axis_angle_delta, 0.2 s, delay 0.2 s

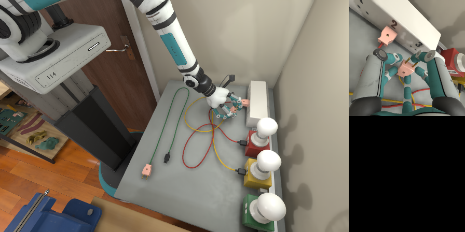R 680 302 54, 68 16 -72, 1 -98 -21, 43, tips 0 -30 145, 27 -8 144, 16 23 144, -16 26 145, -29 -11 145. Camera 743 -192 633, -40 48 -78, 86 48 -15

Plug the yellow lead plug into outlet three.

position: -1.4 -1.3 -1.7; rotation: -0.27 0.87 0.41 12.1; gripper: 4.2; thumb: 0.0 -0.1 0.0; index: 0.0 0.0 0.0; middle: 0.0 0.0 0.0; ring: -0.1 -0.2 0.0; little: 0.2 0.2 -0.1
